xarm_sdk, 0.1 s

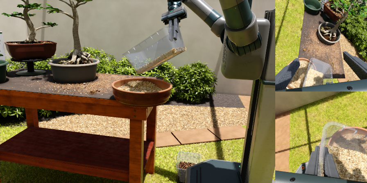R 395 119 1130, -7 62 -78, 90 -30 -31, 12. L 534 166 1465, 61 -29 -74, 10 -90 43, 128. Camera 276 1392 1203, 22 -94 -27, -97 -23 2
right.set_servo_cartesian([395.3, 118.7, 1129.7, -158.3, -32.7, 59.6])
right.set_gripper_position(79)
left.set_servo_cartesian([533.7, 166.3, 1464.6, 149.5, -31.1, 23.1])
left.set_gripper_position(850)

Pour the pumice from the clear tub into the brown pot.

right.set_servo_cartesian([370.4, 181.7, 1156.2, -149.1, -31.1, 53.8])
right.set_gripper_position(0)
left.set_servo_cartesian([533.5, 166.4, 1464.8, 149.6, -31.1, 23.1])
